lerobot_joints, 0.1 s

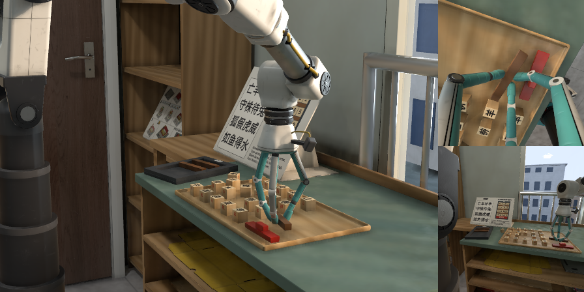R joints 88 73 -121 96 -95 57 42, 418 -410 813, 0 0 -100, -96 29 0, 14, tips 0 -19 200, 7 6 199, -10 7 199. Torso joints 435. Base. Camera -399 -1488 1267, 52 83 -22, 85 -53 0
{"j1.pos": 88.5, "j2.pos": 72.7, "j3.pos": -121.4, "j4.pos": 96.2, "j5.pos": -95.2, "j6.pos": 57.1, "j7.pos": 42.4, "grip.pos": 8, "thumb_x.pos": 0.0, "thumb_y.pos": -18.6, "thumb_z.pos": 199.6, "index_x.pos": 7.2, "index_y.pos": 6.5, "index_z.pos": 199.5, "middle_x.pos": -10.2, "middle_y.pos": 6.8, "middle_z.pos": 198.9, "t1.pos": 435.1, "forward.pos": 0.0, "left.pos": 0.0, "turn_left.pos": 0.0}

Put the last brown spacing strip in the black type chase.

{"j1.pos": 90.8, "j2.pos": 73.4, "j3.pos": -120.0, "j4.pos": 99.5, "j5.pos": -95.5, "j6.pos": 61.0, "j7.pos": 43.6, "grip.pos": 0, "thumb_x.pos": 0.0, "thumb_y.pos": -12.8, "thumb_z.pos": 198.0, "index_x.pos": 3.2, "index_y.pos": 1.4, "index_z.pos": 197.3, "middle_x.pos": -6.9, "middle_y.pos": 3.8, "middle_z.pos": 197.8, "t1.pos": 435.2, "forward.pos": 0.0, "left.pos": -0.2, "turn_left.pos": 0.0}
